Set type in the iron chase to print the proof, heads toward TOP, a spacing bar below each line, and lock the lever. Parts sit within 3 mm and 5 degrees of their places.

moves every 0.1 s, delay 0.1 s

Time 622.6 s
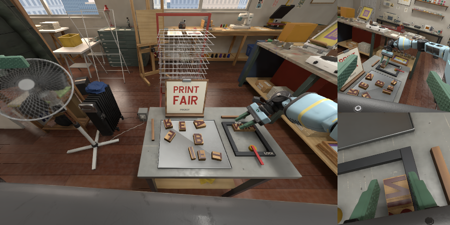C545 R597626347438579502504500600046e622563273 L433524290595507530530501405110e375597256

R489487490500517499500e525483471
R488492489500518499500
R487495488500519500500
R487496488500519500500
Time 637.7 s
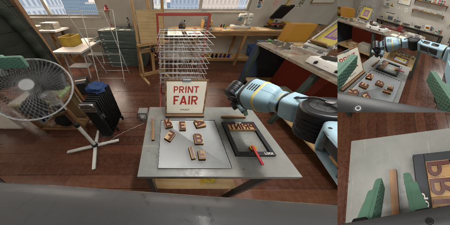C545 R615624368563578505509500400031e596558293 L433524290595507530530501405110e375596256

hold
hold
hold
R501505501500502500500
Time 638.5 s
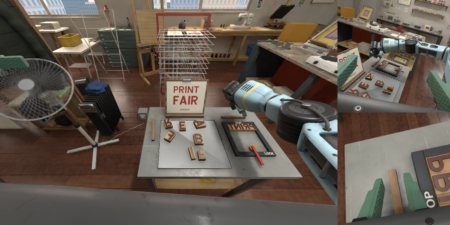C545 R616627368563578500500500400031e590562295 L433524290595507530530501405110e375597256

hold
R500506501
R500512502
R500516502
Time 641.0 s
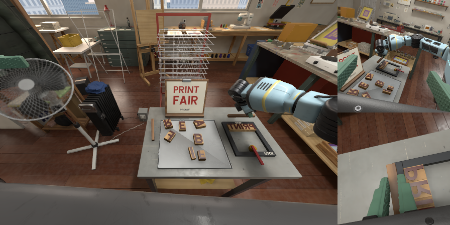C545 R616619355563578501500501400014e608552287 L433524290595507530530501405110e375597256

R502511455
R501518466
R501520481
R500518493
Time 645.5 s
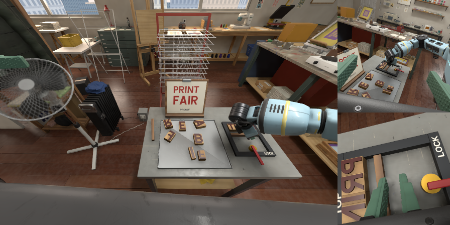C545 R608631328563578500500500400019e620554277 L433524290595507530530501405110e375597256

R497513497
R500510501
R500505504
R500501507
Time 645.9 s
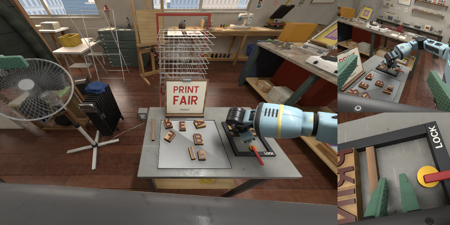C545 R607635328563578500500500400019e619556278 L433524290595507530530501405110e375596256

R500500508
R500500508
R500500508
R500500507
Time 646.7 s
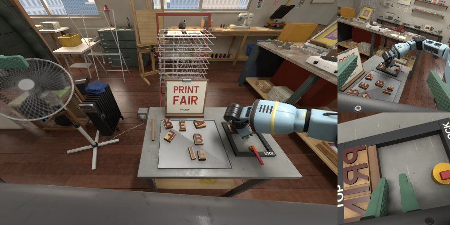C545 R607635334563578500500500400018e616557281 L433524290595507530530501405110e375597256

hold
R500500501
R500500498
R500500497
hold
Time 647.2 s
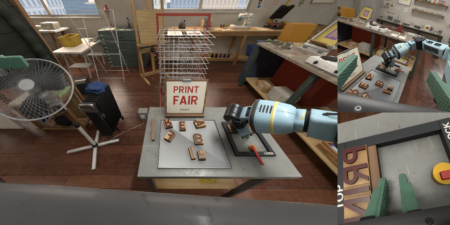C545 R607635333563578500500500400019e616557281 L433524290595507530530501405110e375596256

hold
hold
hold
R500489500
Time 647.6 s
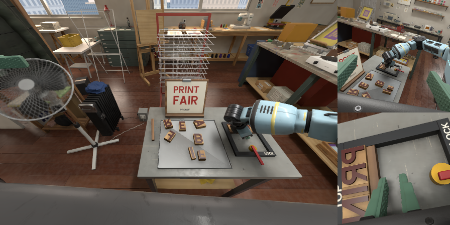C545 R607635333563578500500500400019e616557280 L433524290595507530530501405110e375596256

R497477500500499500500
R485472503500494500500
R470475505500489500512e492485507
R457482508500485499500e484488513
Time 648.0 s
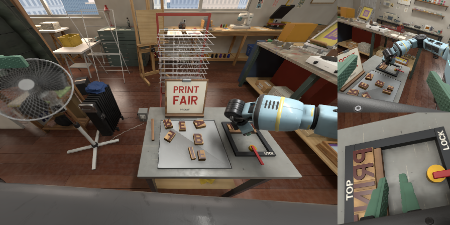C545 R603626334563578504506500400020e617554280 L433524290595507530530501405110e375597257

R450489509500482499500e479493516
R448494509500481499500e476497517
R448495509500481499500e475497517
R447497509500481499500e473498517
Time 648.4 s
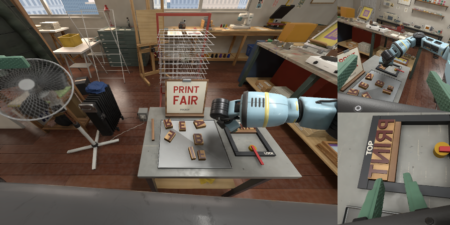C545 R582622338561577520532500405031e609550286 L433524290595507530530501405110e375597256

R447498509500480499500e473499515
R447497509501480500500e472498513
R448499509501481500500
R448500508501481499500
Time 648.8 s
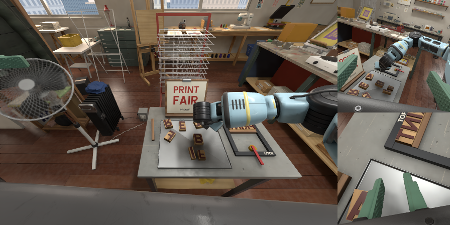C545 R559621341553576538558500418031e597549293 L433524290595507530530501405110e375597257

R448500509501480499500
R447500509500480500500
R447500509500481500500e470498508
R447500509501481500500e469498507
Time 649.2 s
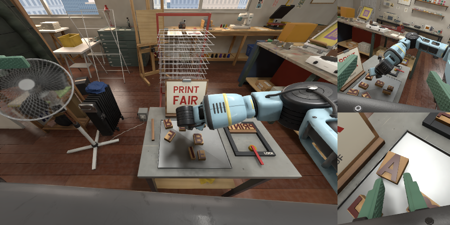C545 R536621345541575552579500438031e584550298 L433524290595507530530501405110e375597257

R448500509501480500500e471500505
R448501509501480500500e472502504
R447502509501480500500e472502503
R447503508501481500500e472504502
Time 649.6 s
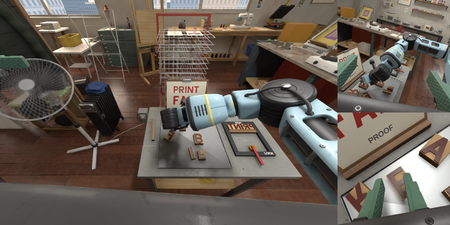C545 R514621349525574563593499463031e571550300 L433524290595507530530501405110e375597256

R448502509502481501500e473504500
R448504508501481501500e473505499
R449505508501481500500e473506498
R454507507501482500500e476508498
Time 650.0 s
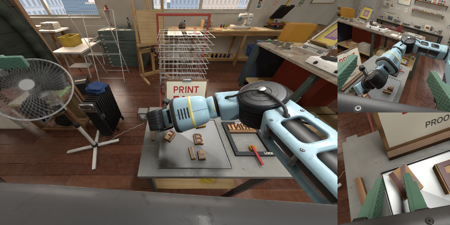C545 R491622353507573568600500491031e558552301 L433524290595507530530501405110e375597257

R462508507501485501500e480508497
R473510505501490501500e485509497
R484510503501494501500
R493508501500497500500
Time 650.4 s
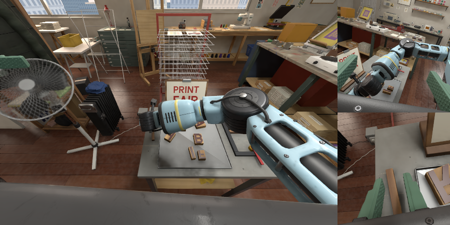C545 R476626355494572569600500510031e549555299 L433524290595507530530501405110e375597257

hold
hold
hold
R499506501
R499512502500499501500
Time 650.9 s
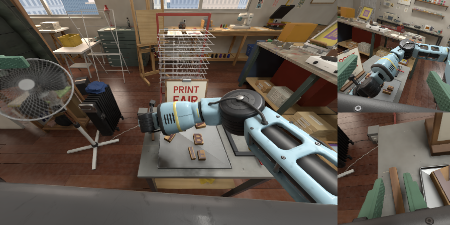C545 R475627356492572569599500511031e548557299 L433524290595507530530501405110e375597257

R499516501
R500515501
R499512500
R500508500
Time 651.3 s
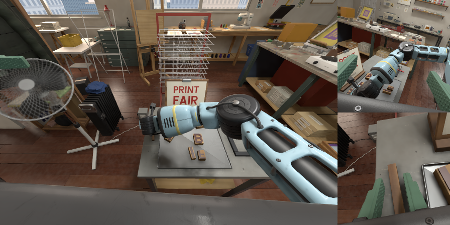C545 R475633356491572569599500512031e547561298 L433524290595507530530501405110e375597256

hold
hold
R500500500500500500477
hold
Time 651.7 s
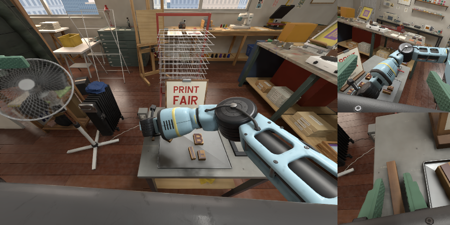C545 R475635356491572569599500512031e546562298 L433524290595507530530501405110e375597256

hold
hold
hold
hold
R500489500
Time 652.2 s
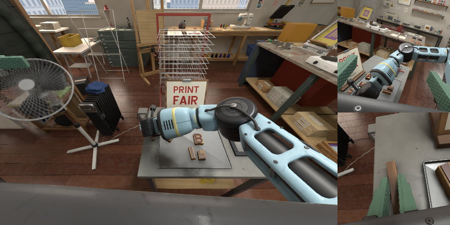C545 R475635356491572569599500512014e546562298 L433524290595507530530501405110e375597256

R502478500
R510470498500497500500
R521470495500493500500e533471507
R534476492500488500500
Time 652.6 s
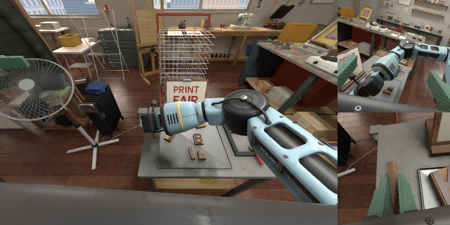C545 R478625355489572569599500515014e550557299 L433524290595507530530501405110e375597256

R544487488499485500500
R549494487499483500500e565483495
R550496486500483500500e564484489
R550497486500482500500e562485484
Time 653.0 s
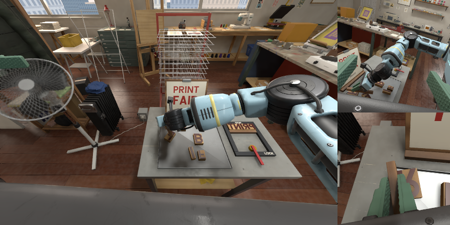C545 R496620350474572565593500537014e574547300 L433524290595507530530501405110e375597256

R550498486499482500500
R550499486499483500500e561497474
R551499485500483500500e561504468
R551500486500482500500e556504465
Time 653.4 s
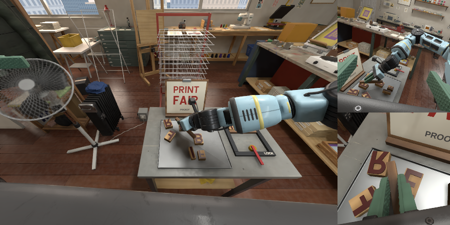C545 R520619343457572555579500561014e607543287 L433524290595507530530501405110e375597256

R549500487500483500500e544495466
R537500490500487500500e526486476
R525499493500490500500e512482486
R520502494499492499500e505481492
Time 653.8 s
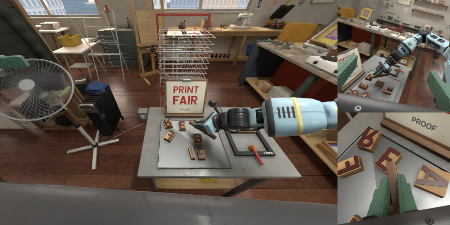C545 R535618339447571546566500575014e619541278 L433524290595507530530501405110e375597257

R519501493499492500500e498474496
R519500494500493500500e490467500
R518500498501496499500e497483497
R514500499500497499500e510503491
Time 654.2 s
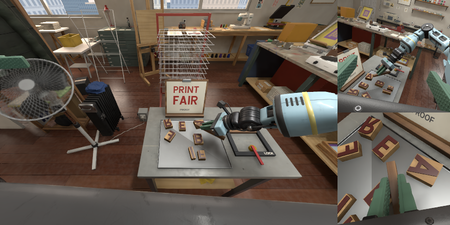C545 R545618336443572541558500582014e619529274 L433524290595507530530501405110e375596256

R510501496499496500500e517516487
R509498496500495501500e518519485
R510503495499495500500e517522486
R510500497500496500500e515518486
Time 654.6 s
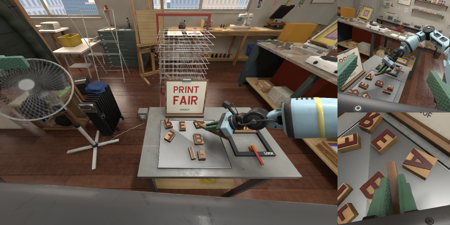C545 R548619335441572537554500584014e624535271 L433524290595507530530501405110e375597256

R510500497500497500500e513515487
R510501496500497500500
R511499497500496500500
R515500496500494500500
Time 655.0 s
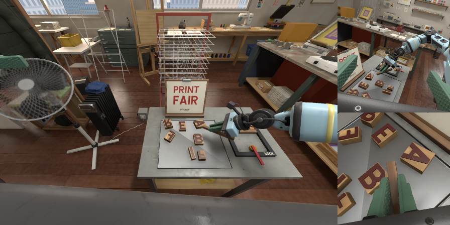C545 R553618333439572534549500587014e630541265 L433524290595507530530501405110e375596256

R530502492500490500500
R545503487500485500500
R552503485500482501500
R551503485500482501500
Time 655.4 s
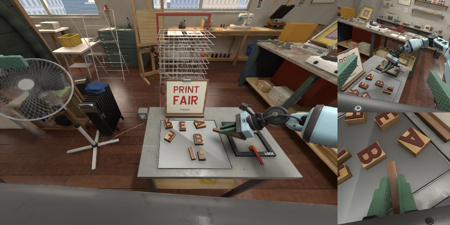C545 R567619329435572523534500594014e636549255 L433524290595507530530501405110e375596256

R549505485500482500500
R547507486500483500500
R541510488500485500500
R532513491500488500500
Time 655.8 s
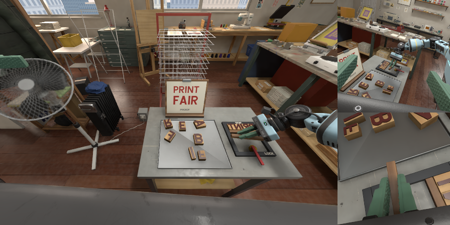C545 R588622323430572507509500600014e639554249 L433524290595507530530501405110e375596256

R517516496500493499500
R505515499
R500509499
hold
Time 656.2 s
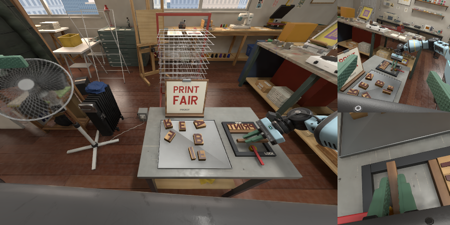C545 R595627321430572500500500600014e638556251 L433524290595507530530501405110e375596256

hold
hold
hold
R500501501500500499500e499496503
R500502500500500497500
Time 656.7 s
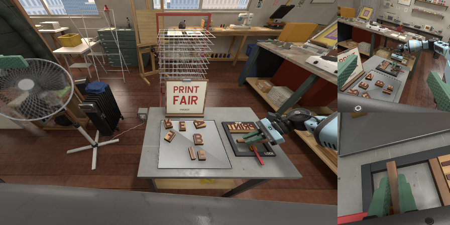C545 R595628321431572501501500600014e638557251 L433524290595507530530501405110e375596256

R500502500500500496500
R501503500500500497500
R501503500500500498500
R500504500500500498500
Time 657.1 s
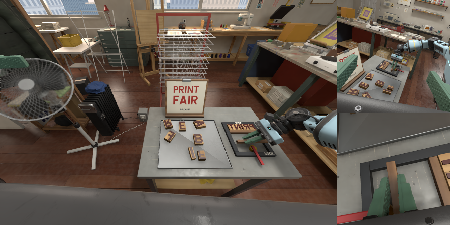C545 R595629321434575501501500600014e638555251 L433524290595507530530501405110e375596256

R499505500
R499506500
R499506500
R499505500
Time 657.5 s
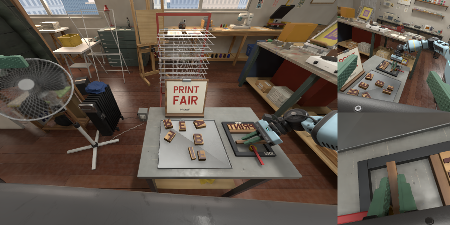C545 R595631321435576501501500600014e638556252 L433524290595507530530501405110e375596256

R499505499500500501500
R500505499
R500504499500500502500
R500503499500500503500
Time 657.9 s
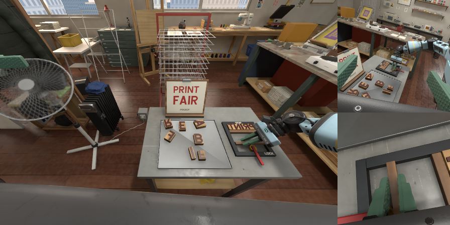C545 R594633321434575500501500600014e637557253 L433524290595507530530501405110e375596256

R501503499500500503500
R501503499500500503500
R500502500
R500502500500500501500
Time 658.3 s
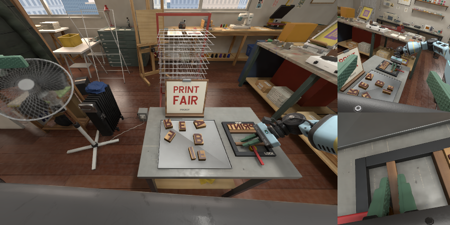C545 R595634321431573500501500600014e637558253 L433524290595507530530501405110e375596256

R500502500
hold
hold
R500502499500500500510
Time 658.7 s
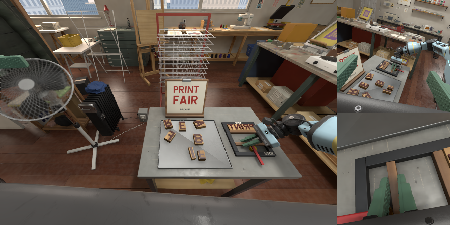C545 R595635321430572501501500600014e637559253 L433524290595507530530501405110e375596256

R500502499500500500505
hold
hold
R500496500
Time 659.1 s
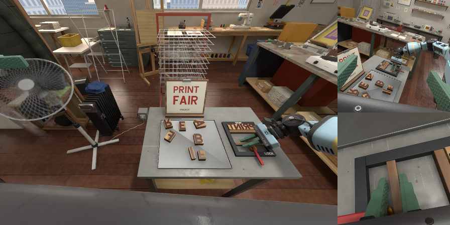C545 R595635321430572501501500600019e637559253 L433524290595507530530501405110e375596256

R500486500
R497476501
R487471502500502500500
R473472504499505499540
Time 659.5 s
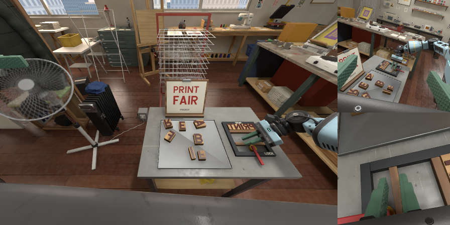C545 R594628321431572501501500600019e638557251 L433524290595507530530501405110e375596256

R460479506500507499540
R451488506500508500540e497491507
R447494506500509500533
R447495507500509499500
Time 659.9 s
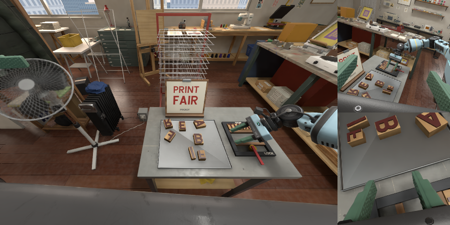C545 R576621323432573508512500599064e638553251 L433524290595507530530501405110e375597257

R447498506500509499500
R447497507500509499500
R448499506500509500500e482487529
R448499506500509500500
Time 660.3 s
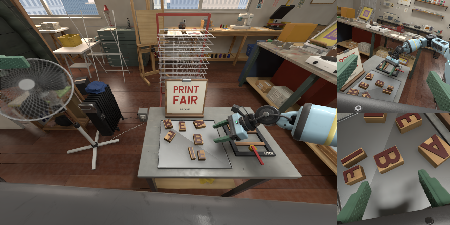C545 R553620326434574517525500597076e634550260 L433524290595507530530501405110e375597257

R451500506500509499500
R454500506500509499500e470481534
R459501506500508499500e468481531
R465502504499507500500
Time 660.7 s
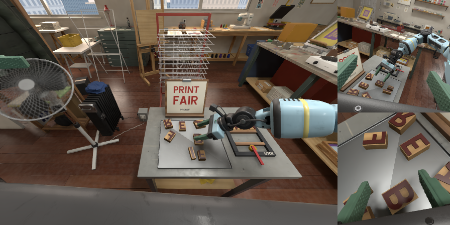C545 R532620328438574525537500593076e623542274 L433524290595507530530501405110e375596256

R467500504500506500500e470488522
R463504503499506499500e478514519
R456505505500508500500e480533518
R457507507500509500500e478535518
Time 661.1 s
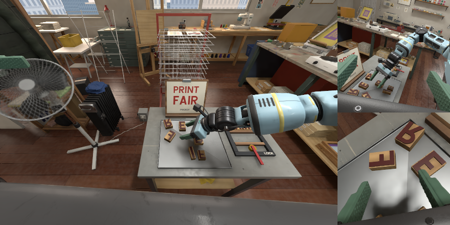C545 R516621330441575529544500590076e610539285 L433524290595507530530501405110e375597257

R461505507500508500500e475528516
R471509504500506500500e478523512
R481511503
R491510501500502500500
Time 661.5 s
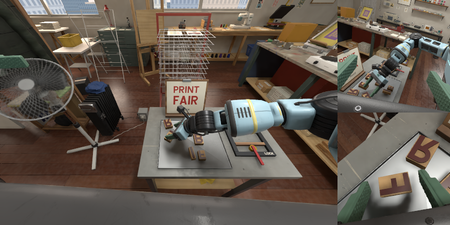C545 R502624332444575535553500585076e601552291 L433524290595507530530501405110e375596256

hold
hold
R500501500
R500504500
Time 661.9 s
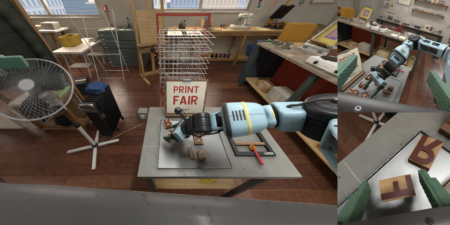C545 R500626332444575536554500584076e598555292 L433524290595507530530501405110e375597256

R500508500
R500510500
R500510500
R500508500
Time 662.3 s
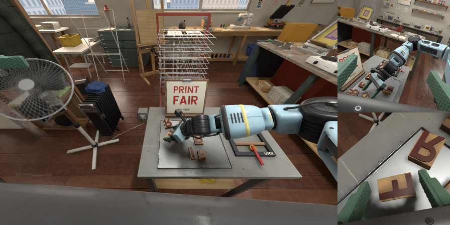C545 R500629333444575535554501584076e598557292 L433524290595507530530501405110e375597256

R500506500
hold
hold
R500500500500500500474
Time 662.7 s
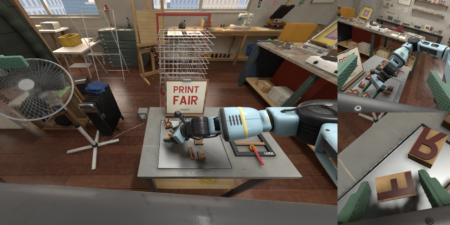C545 R500631333444575536554500584076e598559292 L433524290595507530530501405110e375597256

hold
hold
hold
hold
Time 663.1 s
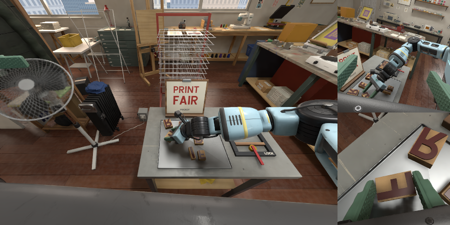C545 R500631333444575536554500584058e598559292 L433524290595507530530501405110e375597256

hold
R500489500
R502478500e503481500
R514472501501498500500e512471496
R528475499500496500500
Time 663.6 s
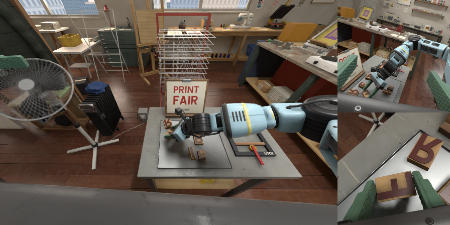C545 R501625333444575536554500584058e599556292 L433524290595507530530501405110e375597256

R542483499500494500500
R548489500500493500500
R548494499500493500500e524472480
R544496500500494500500e527489477
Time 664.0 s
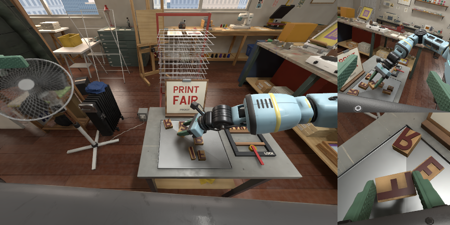C545 R519619332441575531547500589058e610543285 L433524290595507530530501405110e375597256

R544497500500494500500e535512471
R549499498499493500500
R553499498499492500500
R553498499500492500500
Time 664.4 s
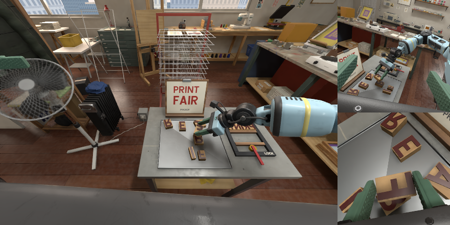C545 R539618332439575525538500592058e624544273 L433524290595507530530501405110e375597256

R552499498500492500500
R552500498500492500500
R552500499500492500500
R552501499500492500500e509503483
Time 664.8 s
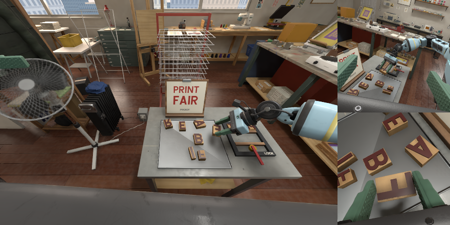C545 R562617331436575518528500596058e634551260 L433524290595507530530501405110e375597257

R553501499500493500500e507501487
R552501500501493500500
R552504499500493500500
R553503499500492500500
